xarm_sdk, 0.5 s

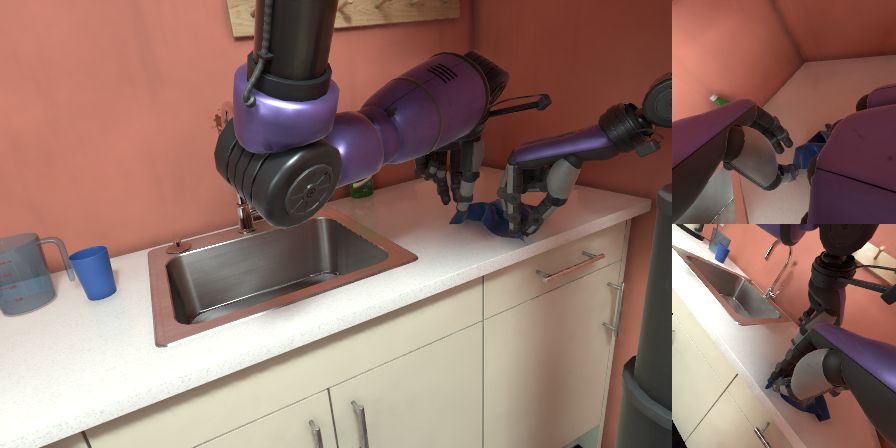R 411 -140 950, 25 11 -96, 88 38 28, 0, tips 27 69 219, 42 87 220, 11 89 220, -17 74 98, -39 73 89. L 582 -108 973, 9 -3 -100, -94 32 -9, 39, tips 27 -49 218, 42 -114 219, 11 -114 219, -18 -70 115, -37 -69 104. Camera -194 548 1306, 87 -36 -35, -42 -90 -12
right.set_servo_cartesian([411.1, -139.7, 949.5, 164.0, 0.1, 113.1])
right.set_gripper_position(0)
right.move_thumb(26.6, 69.5, 218.6)
right.move_index(42.3, 87.5, 219.9)
right.move_middle(11.4, 88.8, 219.9)
right.move_ring(-17.3, 74.4, 98.0)
right.move_little(-38.8, 73.3, 89.0)
left.set_servo_cartesian([581.8, -107.5, 972.9, -174.7, 0.3, -108.9])
left.set_gripper_position(199)
left.move_thumb(26.5, -48.7, 217.6)
left.move_index(41.7, -114.5, 219.5)
left.move_middle(11.0, -114.1, 219.2)
left.move_ring(-17.7, -70.2, 115.4)
left.move_little(-37.2, -68.8, 103.8)

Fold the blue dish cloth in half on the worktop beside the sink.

right.set_servo_cartesian([410.1, -138.5, 951.3, 161.7, 0.1, 112.4])
right.move_thumb(28.4, 95.6, 209.5)
right.move_index(38.8, 76.7, 215.8)
right.move_middle(10.0, 77.2, 214.0)
right.move_ring(-17.5, 75.2, 97.5)
right.move_little(-37.9, 73.5, 88.9)
left.set_servo_cartesian([581.9, -110.5, 939.6, -174.3, 0.3, -108.3])
left.set_gripper_position(196)
left.move_thumb(26.5, -49.3, 217.5)
left.move_index(41.7, -113.4, 219.4)
left.move_middle(11.0, -113.9, 219.2)
left.move_ring(-17.6, -70.2, 116.4)
left.move_little(-37.4, -68.7, 103.8)
